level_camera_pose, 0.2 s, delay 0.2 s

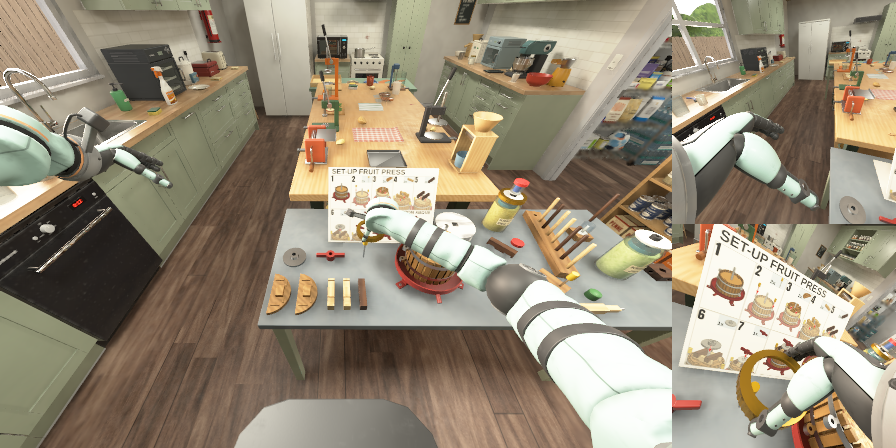R 117 521 523, -20 97 17, 52 -4 85, 81, tips 13 -13 102, 17 88 104, 4 86 105. L -353 239 399, 49 77 41, 64 -1 -76, 81, tips 13 10 103, 18 -89 104, 3 -89 105. Base. Head 0 42. Camera 698, 0 69 72, 100 0 0
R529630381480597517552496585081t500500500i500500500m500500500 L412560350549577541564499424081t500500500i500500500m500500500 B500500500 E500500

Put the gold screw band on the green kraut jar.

R530628376476597510525496597073t499507501i499492502m501490501 L412560350549577541564500424081 E499500
